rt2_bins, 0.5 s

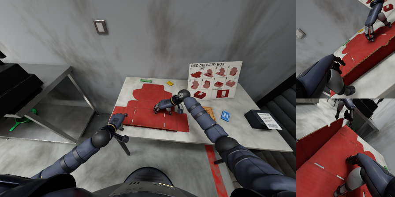R 535 -80 22, 0 -2 -100, 11 99 -2, 96, tips 17 -11 124, 21 104 125, 4 104 126, -13 105 122, -28 103 103. L 428 179 55, 34 -5 -94, -93 15 -34, 50, tips 16 -3 124, 15 -92 125, 6 -44 74, -10 -40 66, -21 -39 60. Base. Camera 127 3 646, 66 4 -75, 6 -100 0

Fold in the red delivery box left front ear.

0 128 127 106 128 128 128 1 127 128 128 128 128 128 128 129 128 128 128 128 128 128 128 175 133 128 128 129 118 119 126 128 128 128 128 128 128 128 128 128 128 128 128 128 128 128 128 128
